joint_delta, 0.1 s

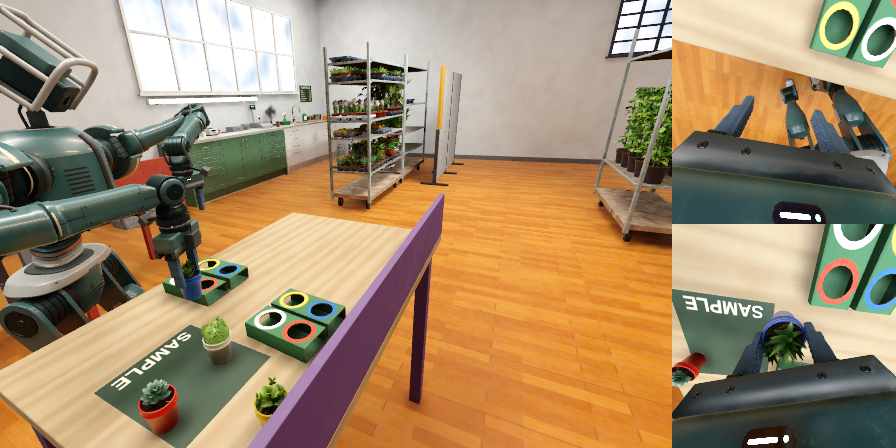R joints 80 55 -83 110 -95 90 -117, 431 -237 130, 0 2 -100, 15 99 2, 54. L joints 113 39 -109 131 -79 75 59, 316 120 178, 0 0 -100, -48 -87 0, 80. Torso joints 440. Base. Camera 765 -913 501, 3 93 -36, 100 -5 -4

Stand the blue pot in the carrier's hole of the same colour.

R511424485478501496519497 L499500500500499499500500 B500500500
